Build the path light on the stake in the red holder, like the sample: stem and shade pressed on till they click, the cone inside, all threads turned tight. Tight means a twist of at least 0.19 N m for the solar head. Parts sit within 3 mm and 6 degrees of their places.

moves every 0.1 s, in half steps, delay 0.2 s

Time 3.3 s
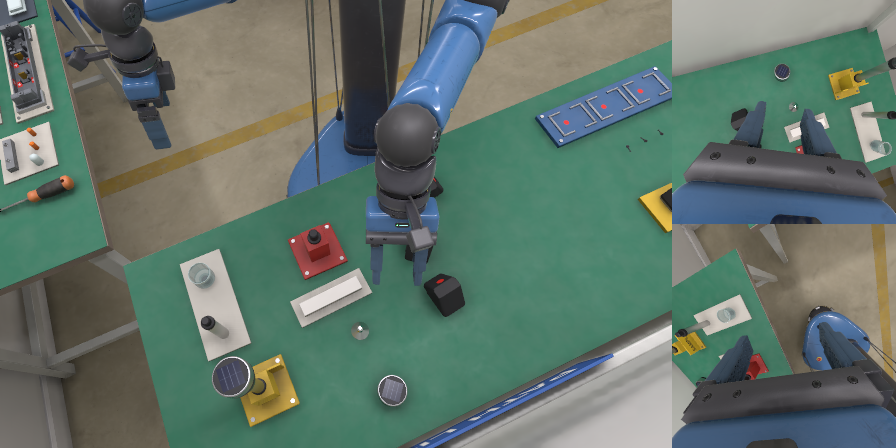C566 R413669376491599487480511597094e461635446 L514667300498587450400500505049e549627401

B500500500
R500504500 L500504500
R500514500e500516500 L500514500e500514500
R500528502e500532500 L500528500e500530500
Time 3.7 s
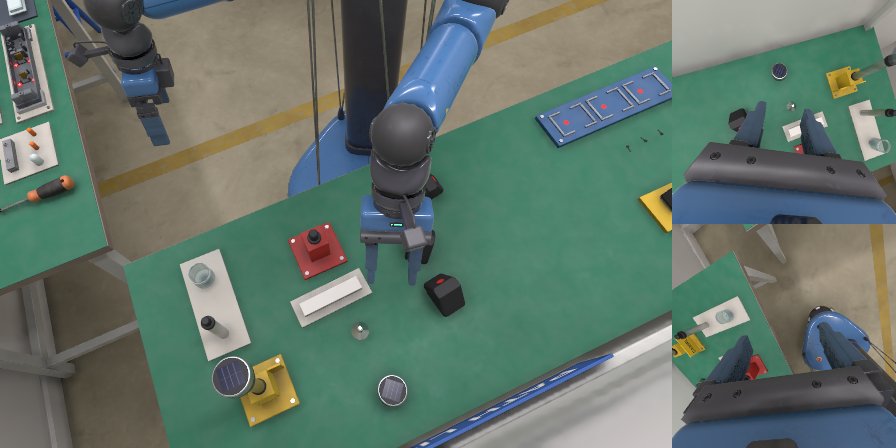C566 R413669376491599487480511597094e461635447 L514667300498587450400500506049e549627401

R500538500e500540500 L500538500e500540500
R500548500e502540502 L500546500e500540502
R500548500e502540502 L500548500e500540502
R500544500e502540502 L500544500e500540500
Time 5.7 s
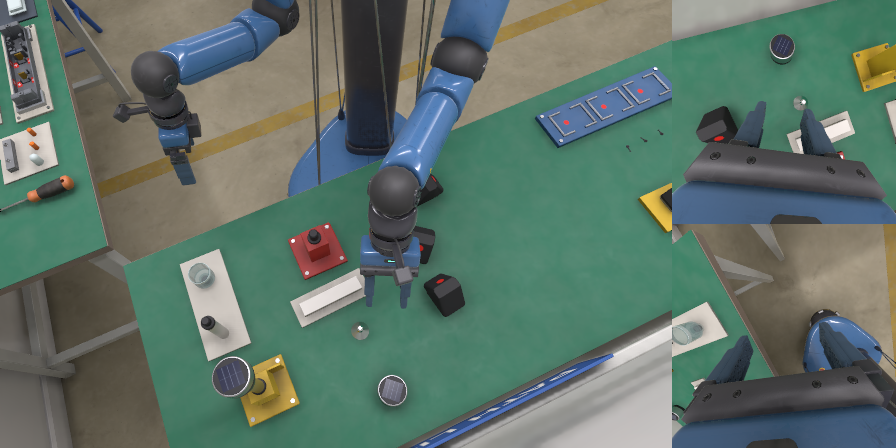C566 R413704376491599487480511597094e461671446 L514703300498587450400500506049e549663401

R505500488500496500460
R512498473498490502500
R521496447496482504500
R531494424494474506500
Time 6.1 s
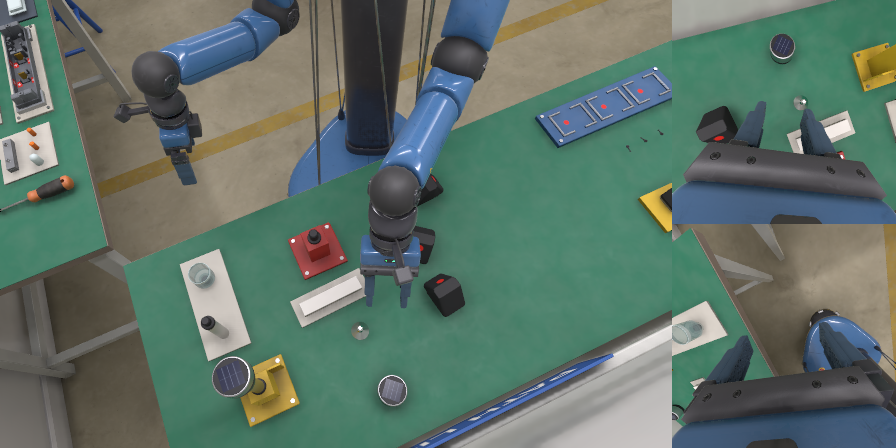C566 R414704374491599487478511597094e460671445 L514703300498587450400500506049e549663401

R539490398487464515500
R544490383480454525500
R546488379476448533500 L500500500
R548484379476448537500
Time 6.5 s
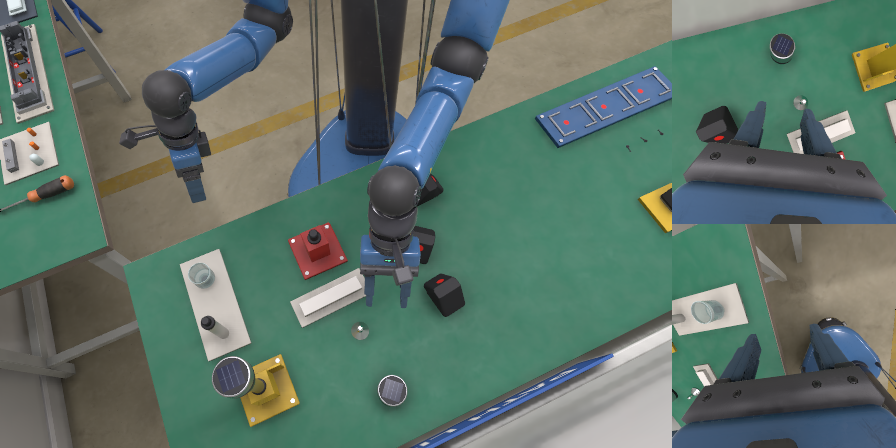C566 R421703355486596477455514588056e456671438 L514703300498587450400501506049e549663401

R550482379478450537500
R550482381484454535500
R545484387490464527500
R541488398495474518500
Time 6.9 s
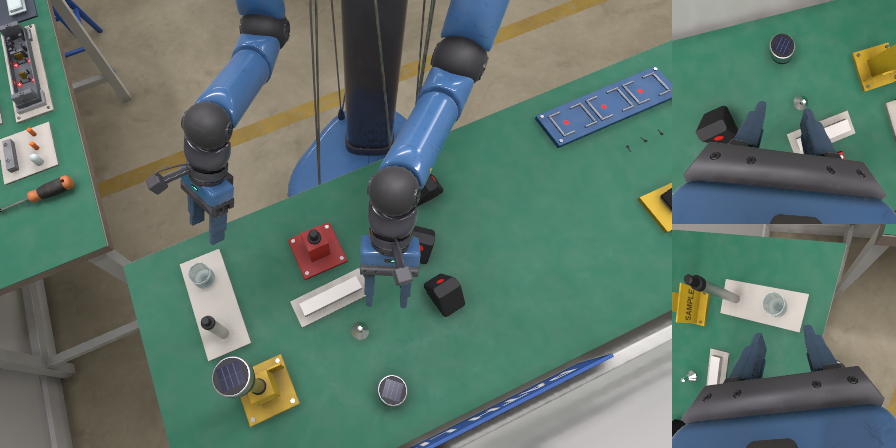C566 R431700328475586455422509561054e456670429 L514703300498587450400500506049e549663401

R531496416497482510500
R520502433498488504500
R509506456498494502500
R502506476
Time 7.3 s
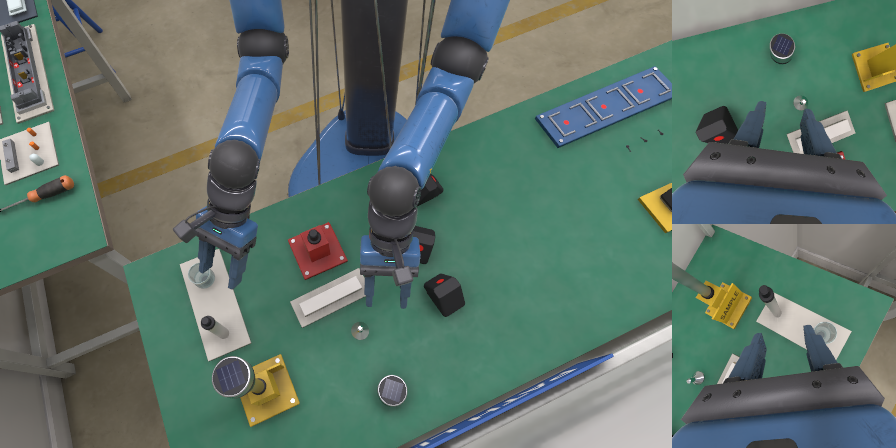C566 R440698307473581448411500546054e457667415 L514703300498587450400500506049e549663401

R501502490
R500500498
hold
hold
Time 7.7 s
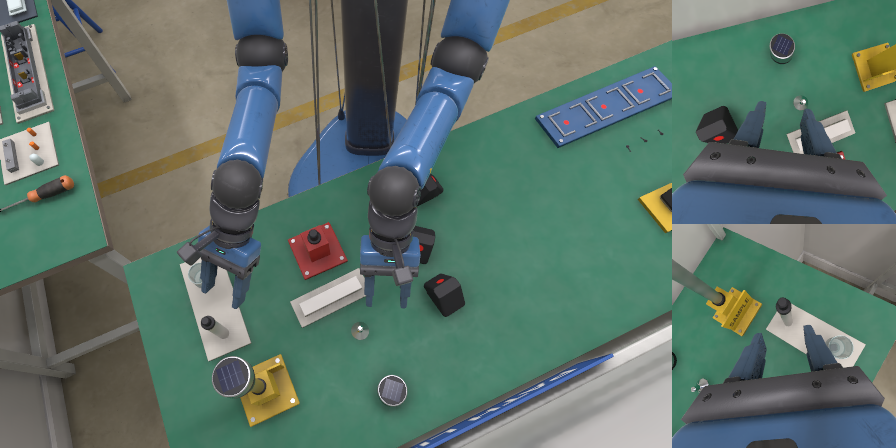C566 R440699302474581447410500545054e457666412 L514703300498587450400500506049e549663401

hold
R492508494
R487518483
R482534475
R478546469500502502500
R480550469
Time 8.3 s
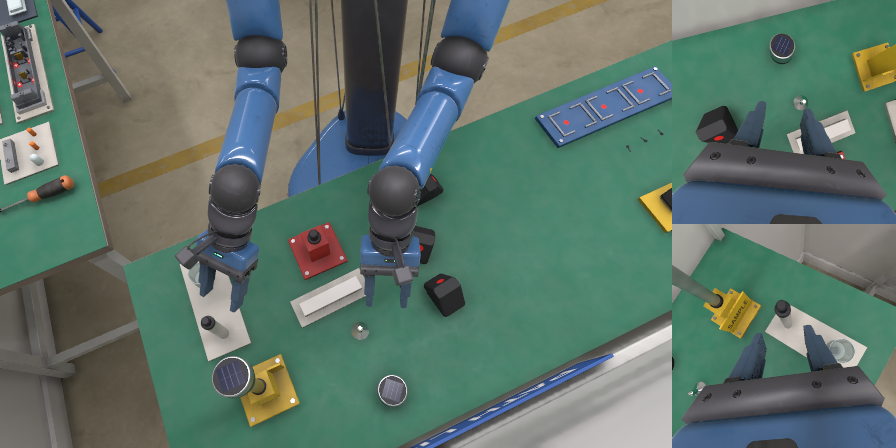C566 R438702300474580447410500545054e456665409 L514703300498587450400500506049e549663401

R484546473500500500500
R489534481
R495520490
R498508496
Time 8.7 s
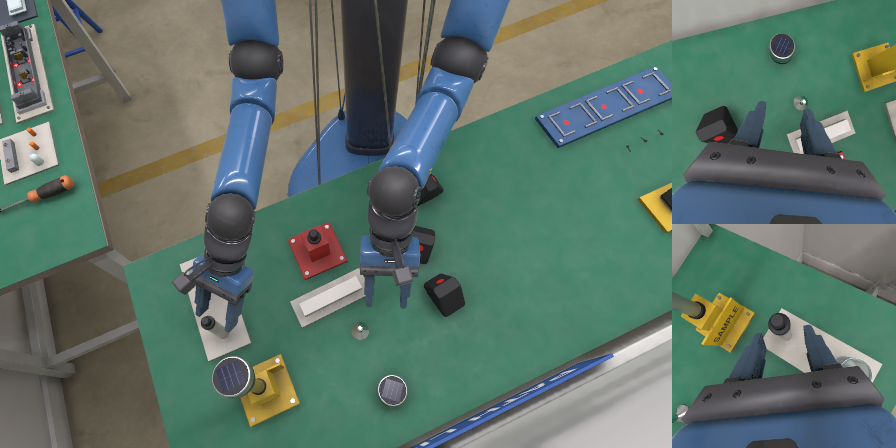C566 R434713293473581447411500545054e455663403 L514703300498587450400500506049e549663401

hold
hold
hold
hold
R500500500500500500460
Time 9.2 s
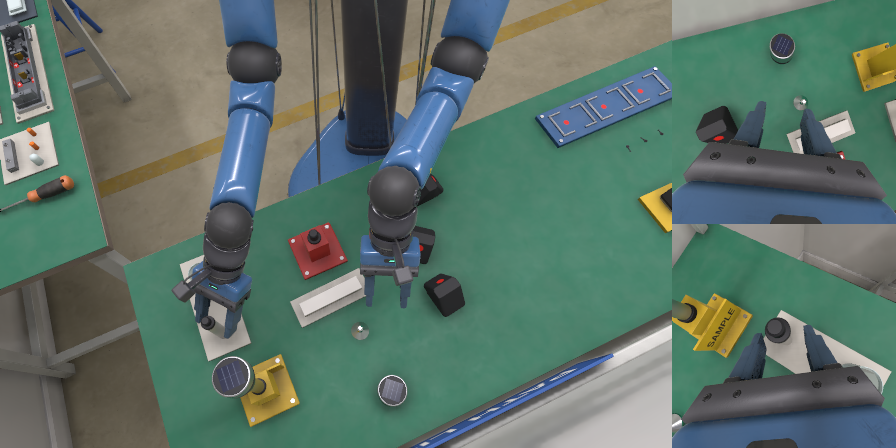C566 R434715292473580447411500545054e455662403 L514703300498587450400500506049e549663401

R500500500500500500460
R500498500500500500460
hold
R500498500500500500460
R500500500500500500464
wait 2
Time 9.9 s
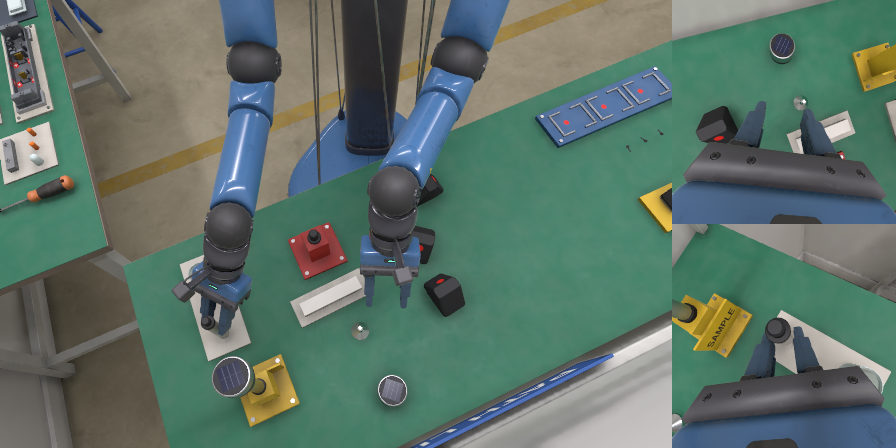C566 R434715292473580447411500545021e455662402 L514703300498587450400500506049e549663401

R500494500
R500480500
R500468500
R500460500
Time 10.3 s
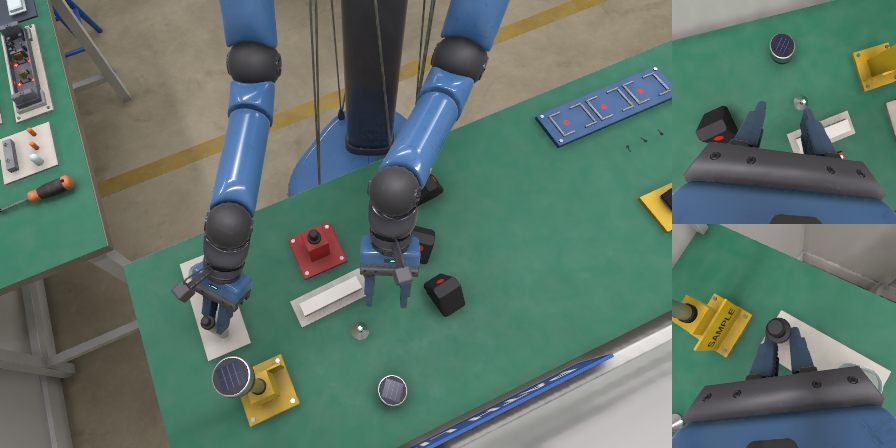C566 R434714292473581447411500545021e455662403 L514703300498587450400500506049e549663401

R502456502
R502454502
R513454517500498500500
R532450540500496500500
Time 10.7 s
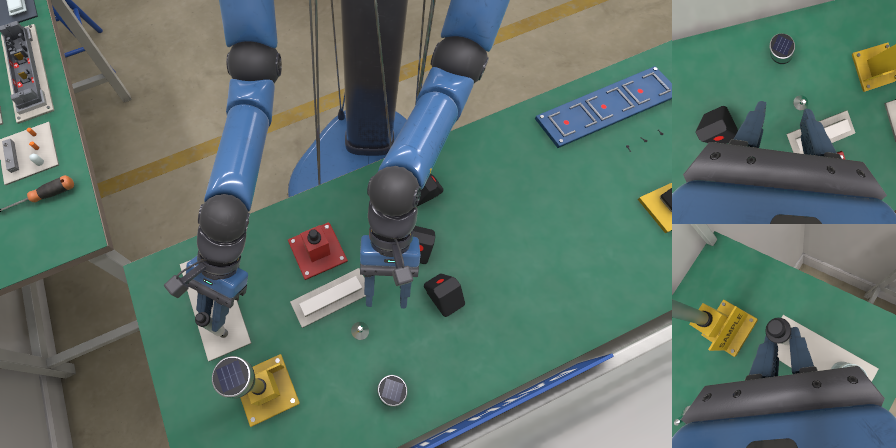C566 R434705292473580447411500545021e455662403 L514703300498587450400500506049e549663401

R550452565500494500500
R565458588500490500500
R576466601500488500500
R577472605500486500500
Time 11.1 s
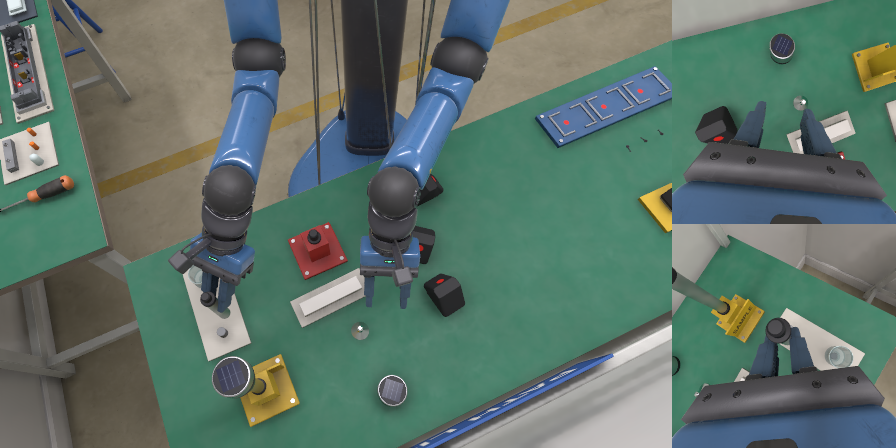C566 R442694303475580446409500542021e458667415 L514703300498587450400500506049e549663401

R577476605502486500500
R577476607502486500500
R578480603500484498500
R578486595500480498500
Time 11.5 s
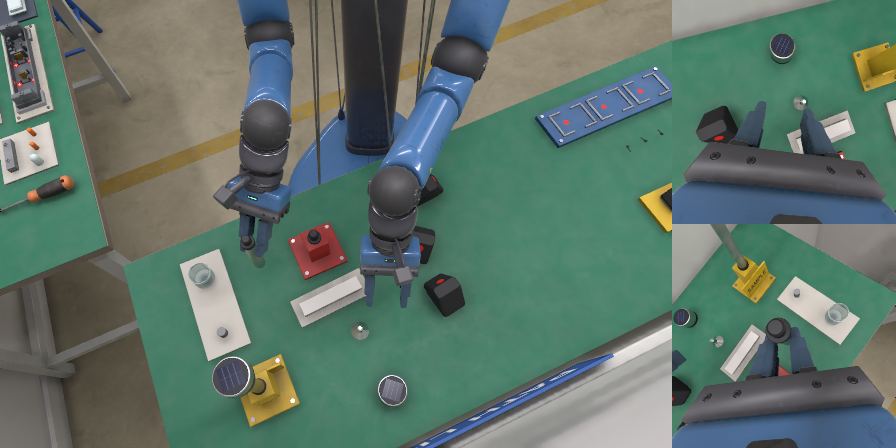C566 R460688326481580444405499532021e459671435 L514703300498587450400500506049e549663401

R573492583502480500500
R562498564502480500500
R547504545500484498500
R530506528500490498500
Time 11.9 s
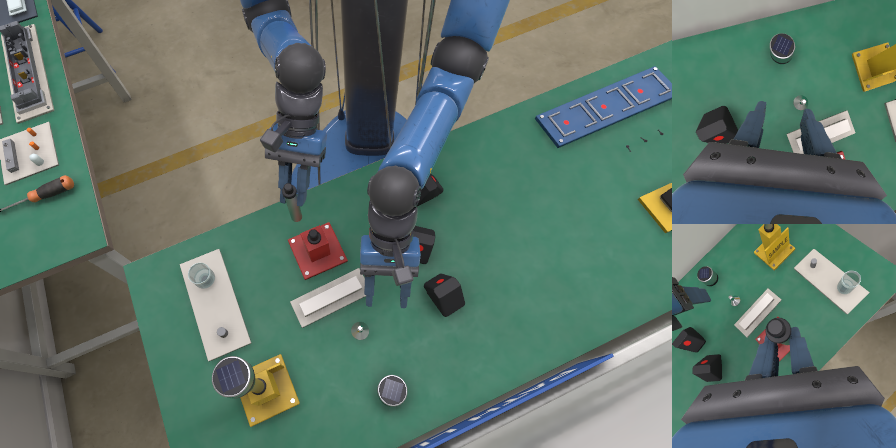C566 R476685346489580442402500518021e454671448 L514703300498587450400500506049e549663401

R515504515500494500500
R506500504
R502500500
hold
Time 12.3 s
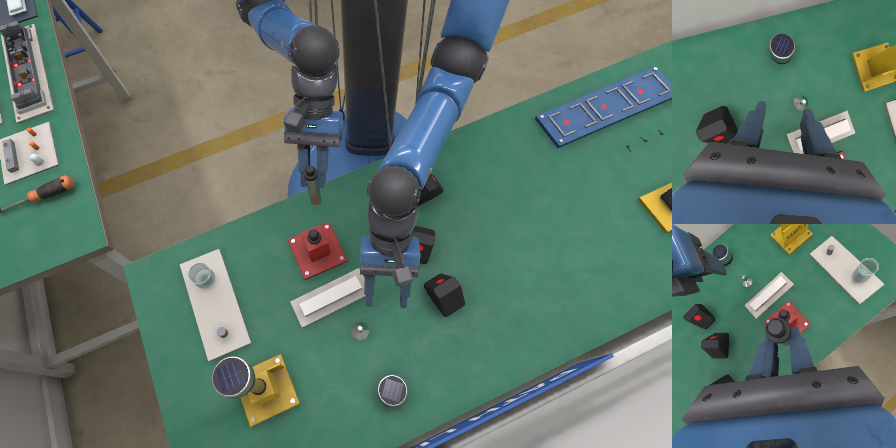C566 R481686352493580441401500511021e452670451 L514703300498587450400500506049e549663401

hold
hold
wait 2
R499498484
R496498464
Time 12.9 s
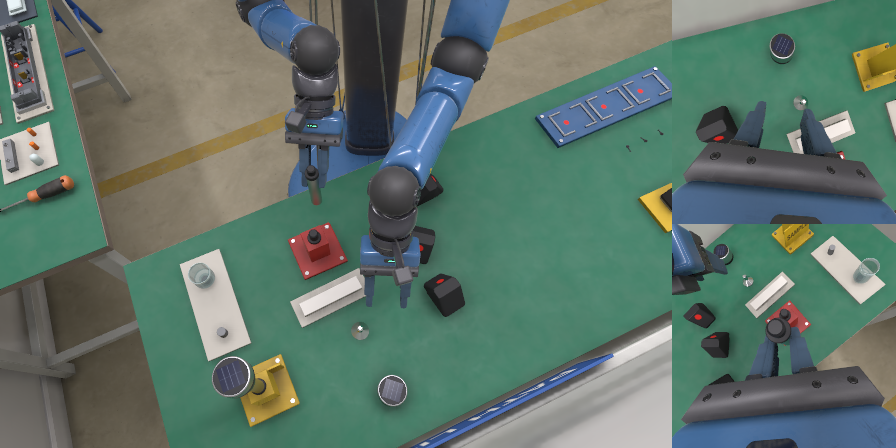C566 R482686351493580441401500511021e452670451 L514703300498587450400500506049e549663401

R494504441
R492510431500498500500
R493516447
R498520474
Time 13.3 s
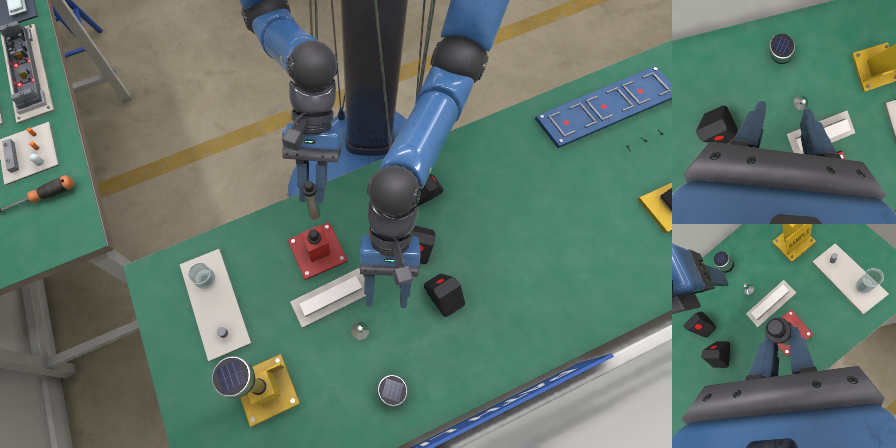C566 R480687340494581441401500510021e457671442 L514703300498587450400500506049e549663401

R498520494
R500518502
R500516502
R500514500
